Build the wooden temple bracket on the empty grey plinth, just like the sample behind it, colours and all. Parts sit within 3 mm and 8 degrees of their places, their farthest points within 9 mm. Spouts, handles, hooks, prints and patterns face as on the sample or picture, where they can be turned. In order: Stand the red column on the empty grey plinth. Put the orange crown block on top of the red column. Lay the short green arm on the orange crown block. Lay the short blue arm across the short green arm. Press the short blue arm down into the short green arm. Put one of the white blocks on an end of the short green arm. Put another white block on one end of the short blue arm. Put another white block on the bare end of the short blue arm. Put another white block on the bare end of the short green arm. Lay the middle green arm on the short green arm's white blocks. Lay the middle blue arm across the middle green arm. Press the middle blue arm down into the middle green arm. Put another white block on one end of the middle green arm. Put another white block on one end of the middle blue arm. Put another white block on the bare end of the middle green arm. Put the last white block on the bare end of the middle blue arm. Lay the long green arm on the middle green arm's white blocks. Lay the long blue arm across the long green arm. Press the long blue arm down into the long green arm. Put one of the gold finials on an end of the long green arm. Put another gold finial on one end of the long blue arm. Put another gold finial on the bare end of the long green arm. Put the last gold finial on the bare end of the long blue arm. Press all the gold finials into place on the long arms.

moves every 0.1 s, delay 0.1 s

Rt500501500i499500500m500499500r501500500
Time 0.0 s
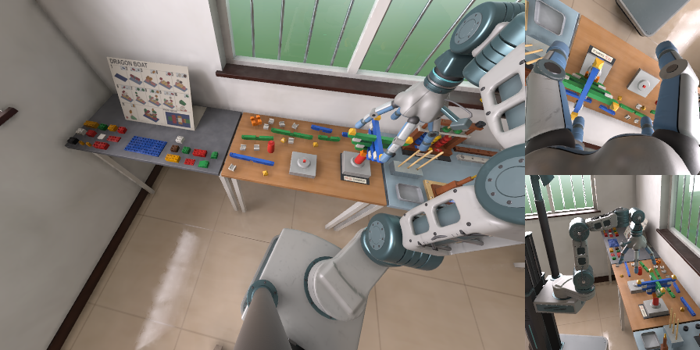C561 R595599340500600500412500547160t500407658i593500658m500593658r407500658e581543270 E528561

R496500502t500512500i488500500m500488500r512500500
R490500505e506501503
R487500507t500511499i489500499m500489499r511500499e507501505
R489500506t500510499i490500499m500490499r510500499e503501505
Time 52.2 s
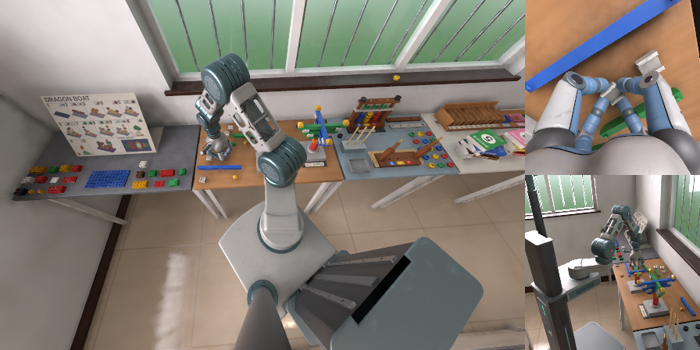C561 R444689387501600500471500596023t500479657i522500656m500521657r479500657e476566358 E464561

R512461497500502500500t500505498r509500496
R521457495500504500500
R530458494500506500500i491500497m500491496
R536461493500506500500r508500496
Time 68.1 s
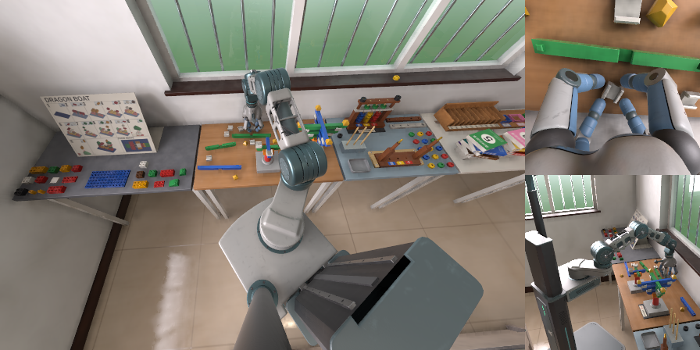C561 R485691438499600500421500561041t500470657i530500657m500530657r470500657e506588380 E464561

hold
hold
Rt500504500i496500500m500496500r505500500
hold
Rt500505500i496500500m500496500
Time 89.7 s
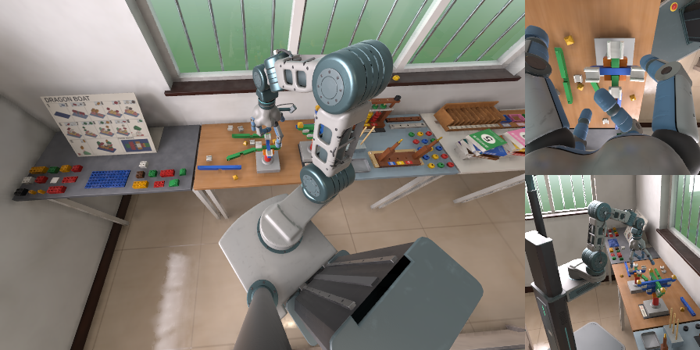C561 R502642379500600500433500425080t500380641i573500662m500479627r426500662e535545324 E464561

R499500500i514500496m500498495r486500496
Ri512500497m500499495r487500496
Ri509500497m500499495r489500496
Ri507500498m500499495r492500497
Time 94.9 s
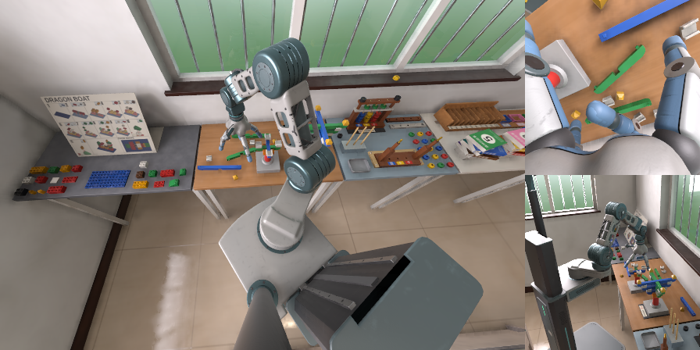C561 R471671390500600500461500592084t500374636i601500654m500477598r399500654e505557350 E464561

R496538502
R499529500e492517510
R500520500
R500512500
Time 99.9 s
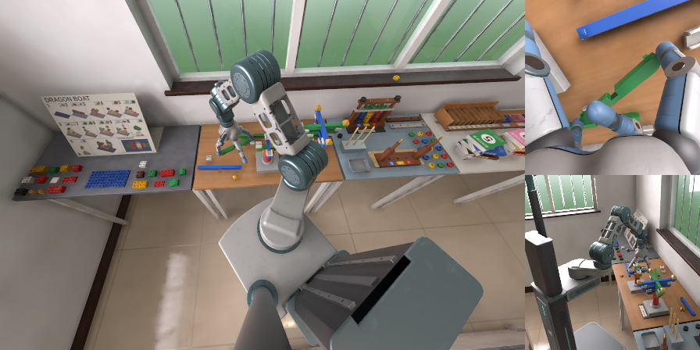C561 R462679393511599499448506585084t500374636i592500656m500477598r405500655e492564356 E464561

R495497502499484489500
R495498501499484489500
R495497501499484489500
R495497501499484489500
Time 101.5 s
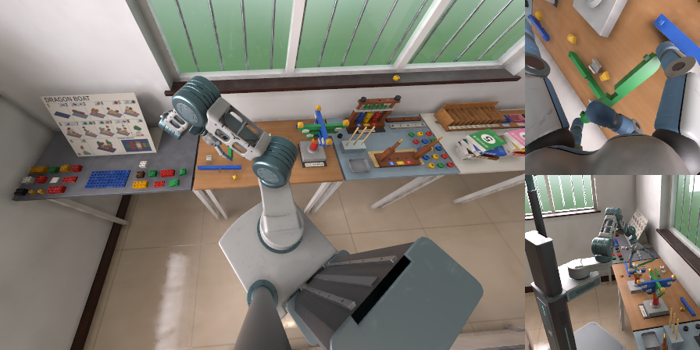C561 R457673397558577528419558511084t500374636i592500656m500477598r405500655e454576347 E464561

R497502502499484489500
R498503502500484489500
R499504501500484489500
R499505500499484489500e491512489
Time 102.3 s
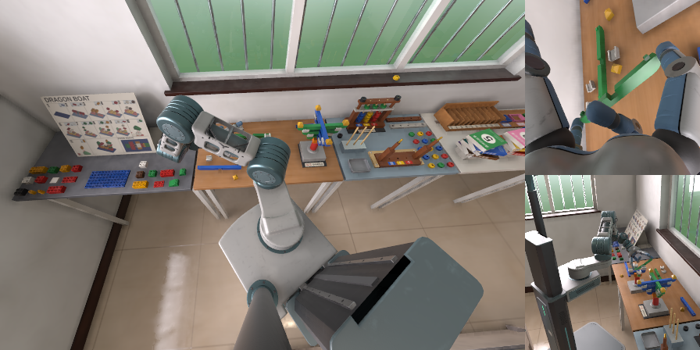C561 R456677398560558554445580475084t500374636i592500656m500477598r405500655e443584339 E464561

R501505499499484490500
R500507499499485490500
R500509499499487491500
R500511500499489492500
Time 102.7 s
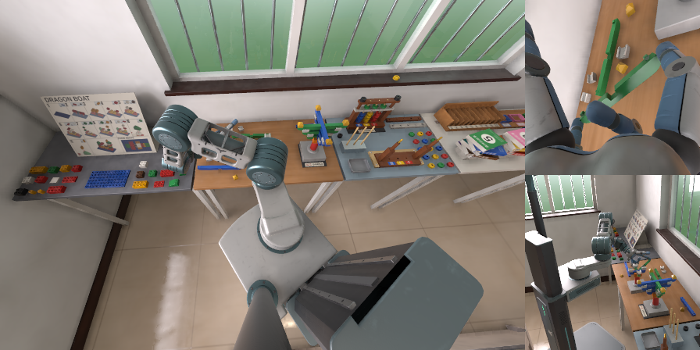C561 R456679398555551566464586463084t500374636i592500656m500477598r405500655e440588335 E464561

R501514500499493496500
R501515500
R500513500
R500509500500500500500
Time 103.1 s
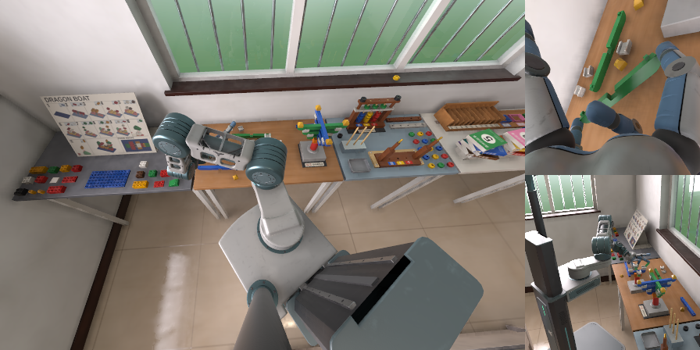C561 R456685398553549569470587461084t500374636i592500656m500477598r405500655e438593334 E464561

R500505499
hold
R500500500
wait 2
R500503500
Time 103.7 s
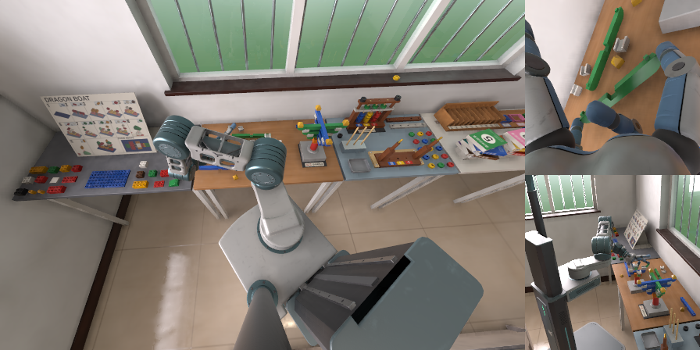C561 R456686398553549569470587461084t500374636i592500656m500477598r405500655e437594334 E464561

R500507500
R500509500
R500507500
R500504500
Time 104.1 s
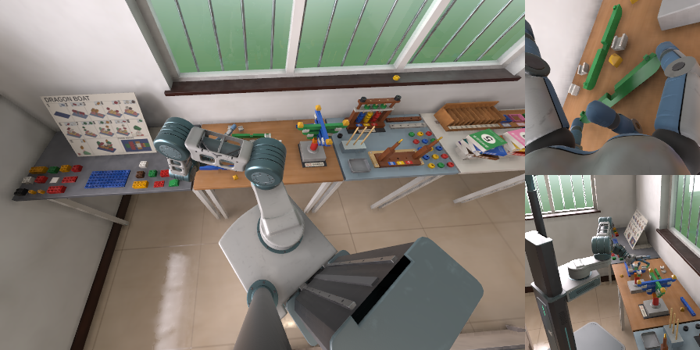C561 R456689398553549569470587461084t500374636i592500656m500477598r405500655e436597334 E464561

hold
hold
hold
Ri507500497r493500497
hold
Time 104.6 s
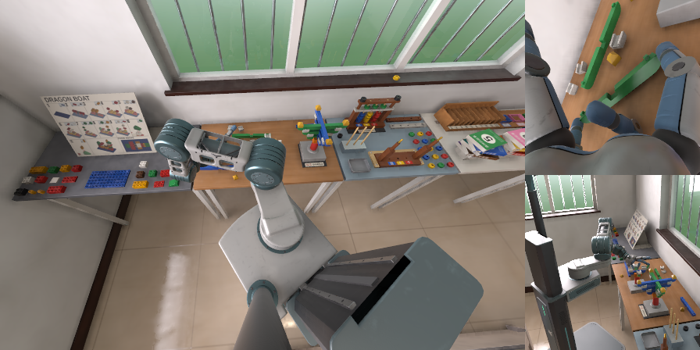C561 R456690398553549569470587461084t500374636i592500656m500477598r405500655e436597334 E464561

Ri507500497r493500497
Ri505500498r493500497
Ri501500500r497500498
Ri499500501r498500499
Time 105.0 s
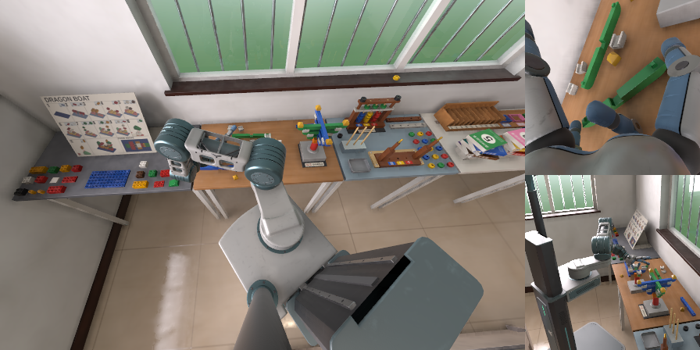C561 R456690398553549569470587461084t500374636i600500653m500477598r396500652e436597334 E464561

hold
Rr501500501
Rr501500501
hold
Rr499500500
hold
R500499500
R499494499
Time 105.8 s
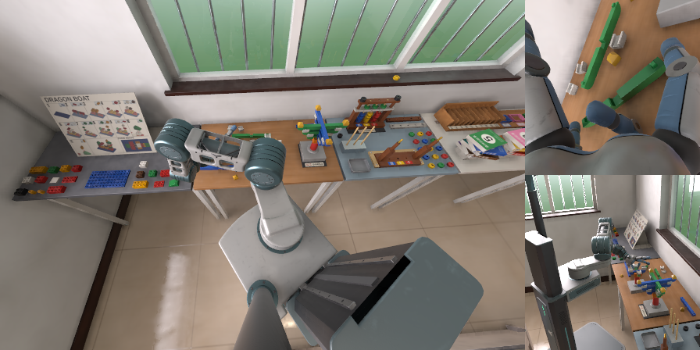C561 R456690398553549569470587461084t500374636i599500654m500477598r395500652e436597334 E464561

R499488498
R498484497
R498483497e506488497
R497482497
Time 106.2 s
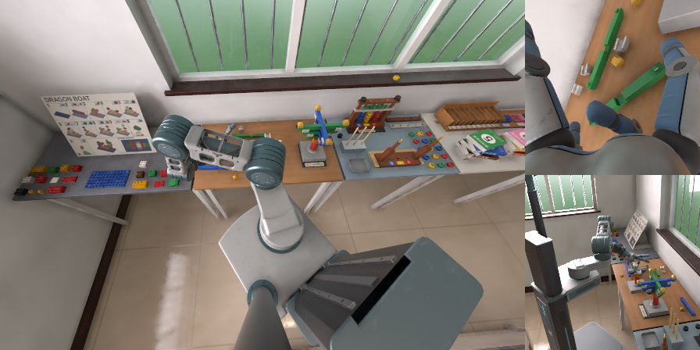C561 R456684397553549569470587461084t500374636i599500654m500477598r395500652e438593333 E464561

R497482497
R498483496
R498483497
R499484498497500502500
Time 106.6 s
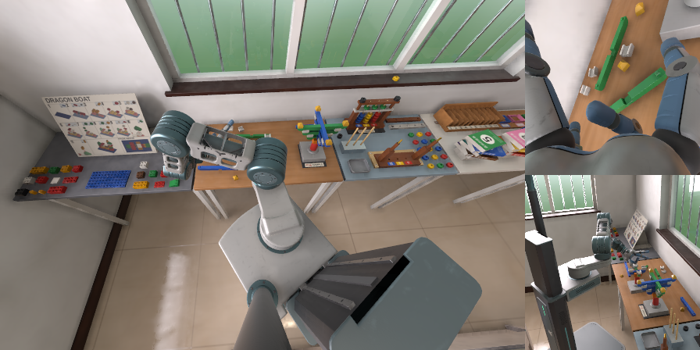C561 R454677396553550569470587460084t500374636i599500654m500477598r395500652e440587331 E464561

R500487500493500505500
R501488501489500508500
R501489501487501510500
R501490501486501511500
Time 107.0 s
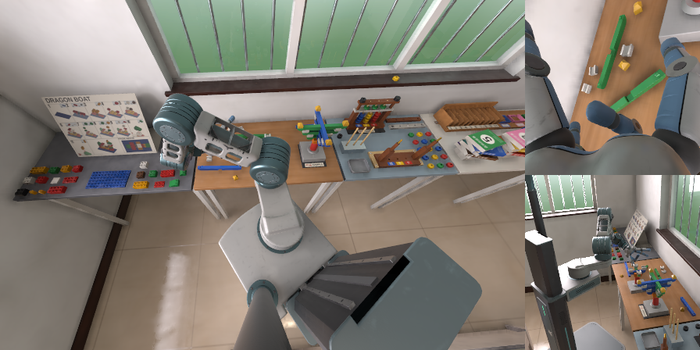C561 R454672396547564561461577449084t500374636i599500654m500477598r395500652e450574335 E464561

R501490501486500511500
R501491502486500510500
R501491502486500511500
R501491502485500511500e539482512
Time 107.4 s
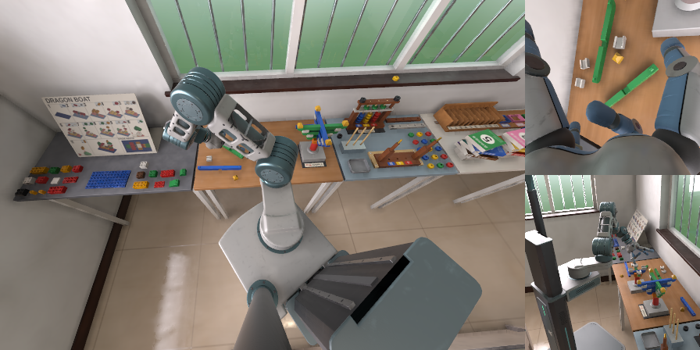C561 R454669396535581546451558435084t500374636i598500654m500477598r395500652e466563340 E464561

R502491501485500511500e539486511
R501491501486500511500
R501491502486501511500
R501491502485501511500
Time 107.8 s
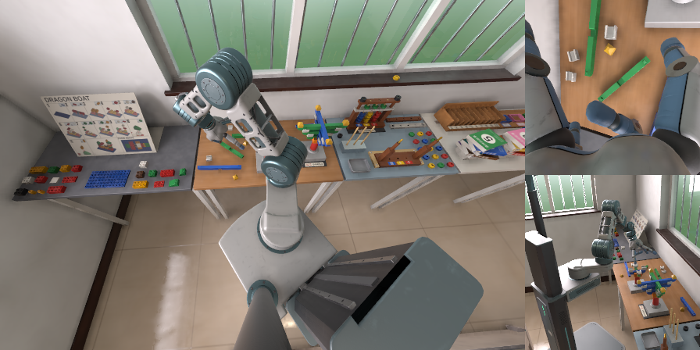C561 R454665396522594528443535426084t500374636i598500654m500477598r395500652e480556344 E464561

R501491502486500511500
R501493502487500510500
R501496501488500509500
R500503501489500508500
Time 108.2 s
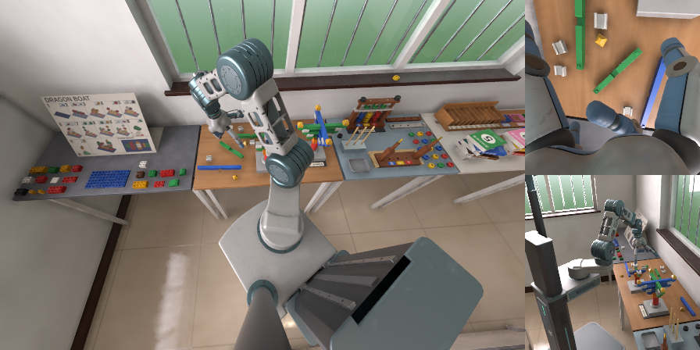C561 R454662396508599510440512421084t500374636i598500654m500477598r395500652e490555349 E464561

R501508501490500508500
R501509501493500505500
R501507501
hold
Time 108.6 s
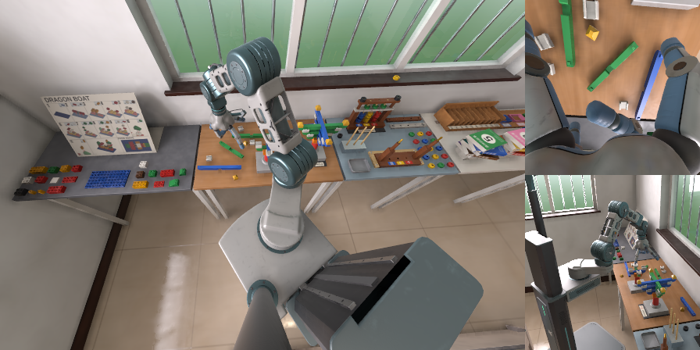C561 R454665396501600500439500420084t500374636i598500654m500477598r395500652e493556353 E464561

R500502500
hold
R500500500
Rt500522516i487500504m500512526r517500506
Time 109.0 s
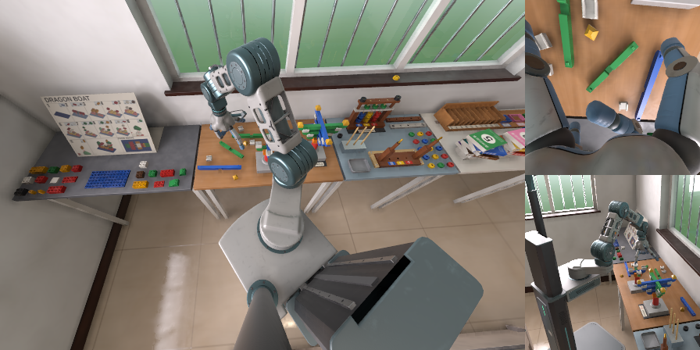C561 R454666396501600500439500420084t500374636i598500654m500477598r395500652e493557353 E464561

Rt500545522i481500503m500563559r523500506
Ri482500503
Rt500525507i486500501r515500501
Rt500514501i488500500r512500500
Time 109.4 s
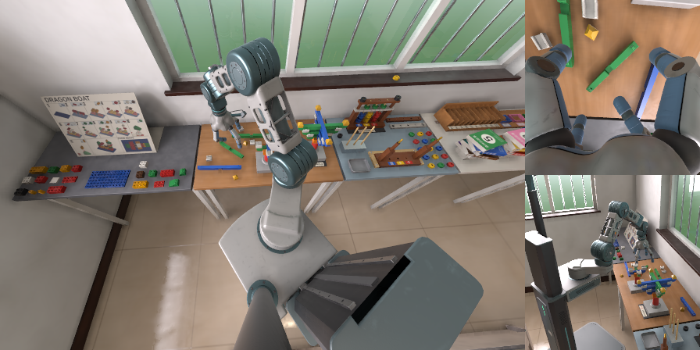C561 R454666396501600500439500420095t500417657i579500658m500531655r418500658e493557353 E464561

Rt500512500i488500500r511500500
Rt500512500i489500500r512500500
Rt500512500i488500500r512500500
Rt500512500i488500500r511500500
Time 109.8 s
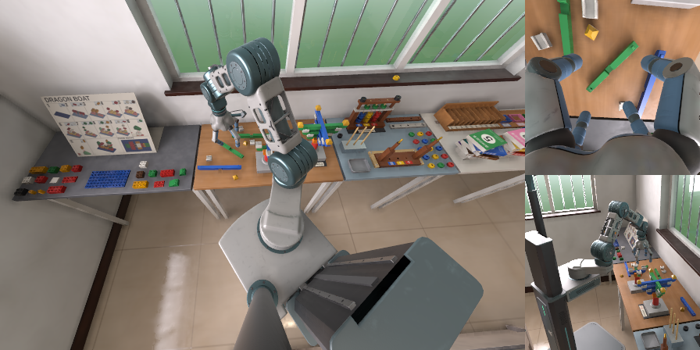C561 R454666396501600500439500420088t500432658i566500658m500539657r432500658e493557353 E464561

Rt500512500i489500500r511500500
Rt500512500i488500500r512500500
Rt500512500i488500500r512500500
Rt500512500i488500500r512500500
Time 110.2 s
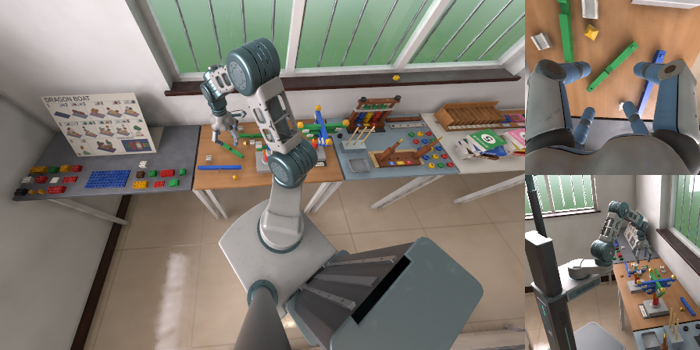C561 R454666396501600500439500420073t500447658i552500658m500539657r445500658e493557353 E464561

Rt500512500i488500500r512500500
Rt500507500i494500500r512500500
Rt500505500i494500500r506500500
Rt500503500r505500500
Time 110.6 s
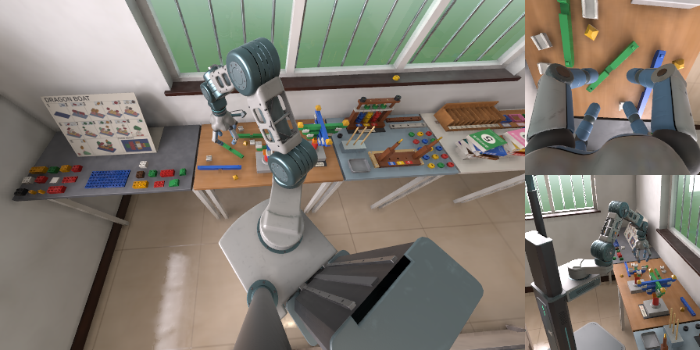C561 R454666396501600500439500420062t500458658i542500658m500539657r458500658e493557353 E464561

Rt500504499i494500499m500495499r504500499
Rt500501500i499500500m500499500r501500500
Rm500501500r501500500
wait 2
R500495500500503501500t500505500i495500500m500496500r505500500
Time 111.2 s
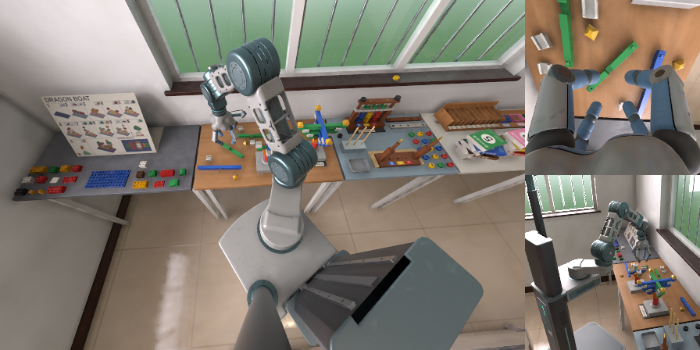C561 R454666396501600500439500420060t500460658i539500658m500539657r460500658e493557353 E464561

R501491501500506501500
R502496502500509500500t500505500i494500500r505500500
R501505503500512500500t500505500i494500500m500496500r505500500
R500511503500514500500t500505500m500496500r505500500
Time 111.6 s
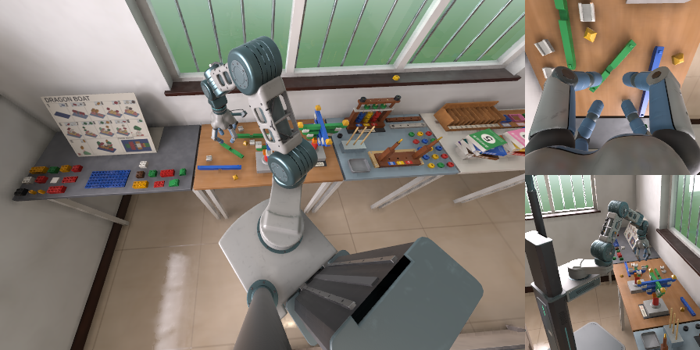C561 R454664396500600500432500427051t500465658i534500658m500535657r465500658e494556353 E464561

R501513502500516500500m500496501r504500500
R501513502500517500500t500502499i496500499m500498499r503500499
R501513501500518500500t500505498i492500497m500493498r508500497
R501513501500518500500t500501500i500500499m500499500r501500500
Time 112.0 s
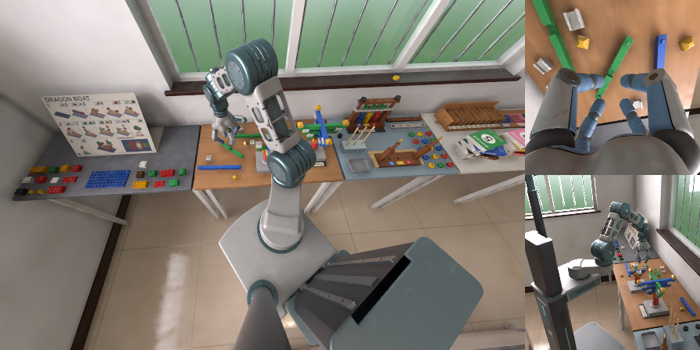C561 R455670397500600500415500448040t500471657i528500657m500530657r471500657e491558356 E464561

R501513501500517500500t500499501i502500501m500500501
R501513501500517500500t500498501
R500514501500517500500i502500501
R500515501501517500500
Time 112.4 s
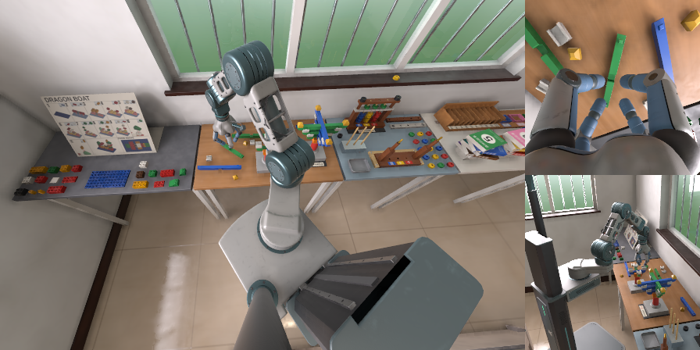C561 R455676398500600500404500472041t500470657i530500657m500530657r471500657e489560358 E464561

R500516500501515500500
R500515500500510500500
R501514500
R500511501
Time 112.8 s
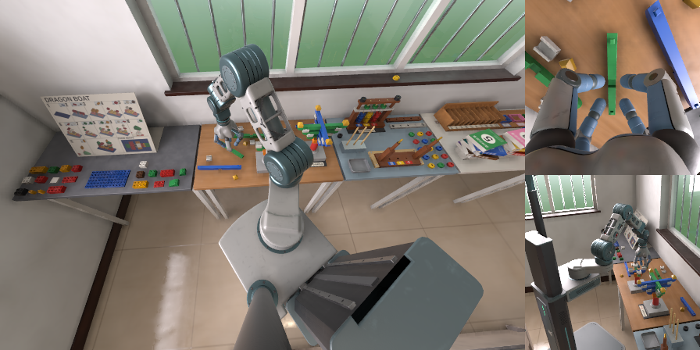C561 R455682398500600500401500487041t500470657i530500657m500530658r471500657e486563361 E464561

R500508500
hold
hold
hold
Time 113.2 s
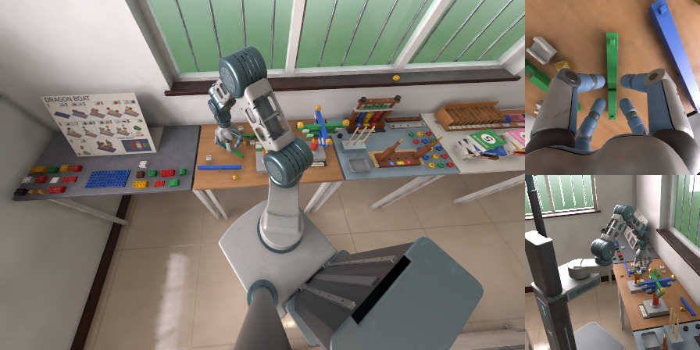C561 R455684398500600500401500486041t500470657i530500657m500530658r471500657e485565361 E464561

R501507500
R501514500
R501515500
R500510500501500501500
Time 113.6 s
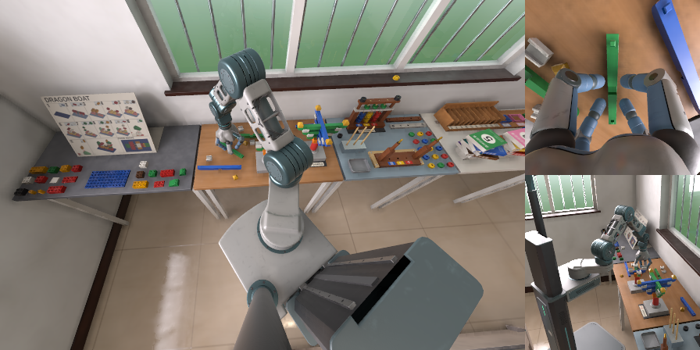C561 R455689398500600500401500486041t500470657i530500657m500530658r471500657e484567363 E464561

R500505500
hold
hold
hold
Rt500510500i490500500m500489500r510500500
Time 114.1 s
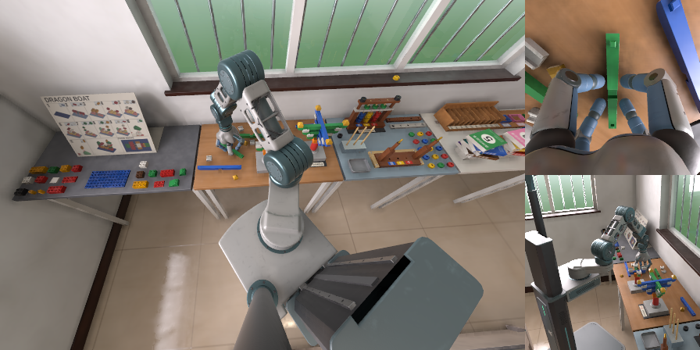C561 R455690398500600501401500486041t500470657i530500657m500530658r471500657e484568363 E464561

Rt500505498i491500497m500491497r508500497
Rt500503500i496500500m500496500r504500500
Rt500502500i499500500m500499500r501500500
Rt500508498i489500496m500488496r511500496
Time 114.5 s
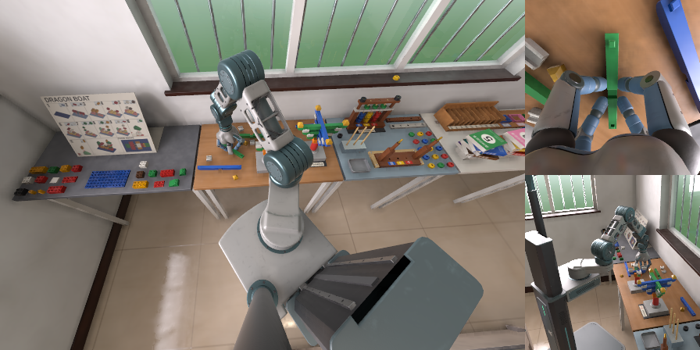C561 R455690398500600501401500486029t500475657i523500657m500524657r476500657e484568363 E464561

Rt500517492i476500487m500475487r524500487
Rt500520488i468500480m500468480r532500480
Rt500518490i472500483m500472483r529500483
R500494500i473500484r527500484
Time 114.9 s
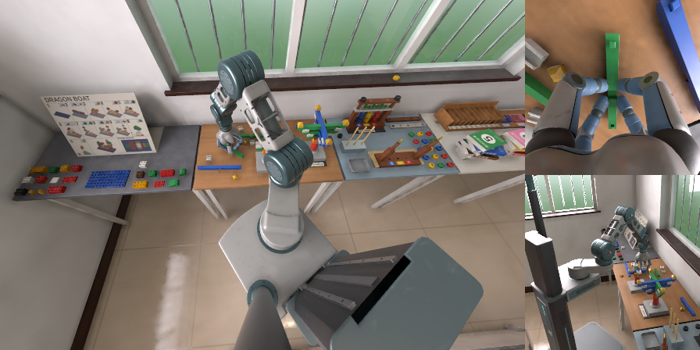C561 R455690398500600501401500486021t500480655i520500656m500520656r480500656e484568363 E464561

R500483500i472500483m500472482r528500483
R502470499500497500500m500471482
R505459498500492500500e520480483
R508455497500486500500
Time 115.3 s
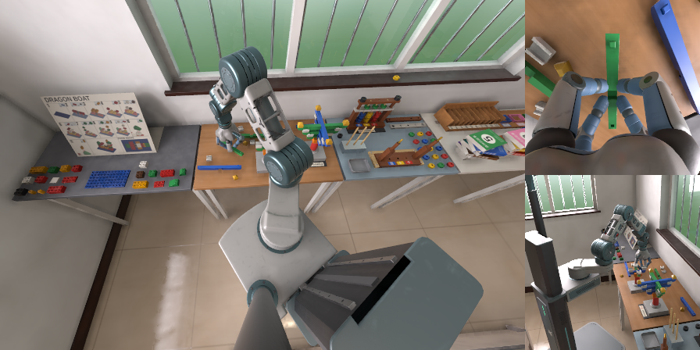C561 R456681398499600501401500483021t500480655i520500656m500520656r480500656e489561359 E464561

R511456495500483500500
R514460494499482499500
R517463493499481499500
R521466492500481500500
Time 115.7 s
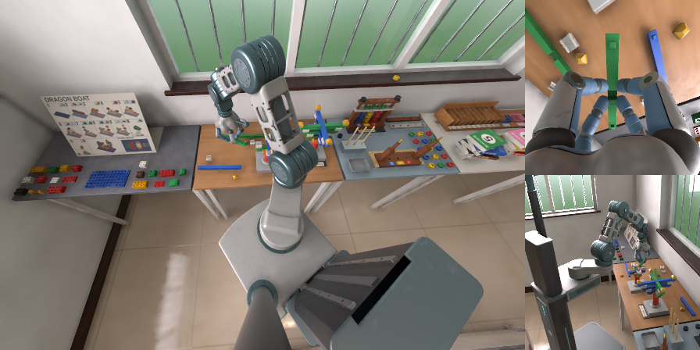C561 R461663395500600501409500460021t500480655i520500656m500520656r480500656e499553350 E464561

R524468490500481500500
R527470489499481500500
R531471487499482500500
R536473485500484500500
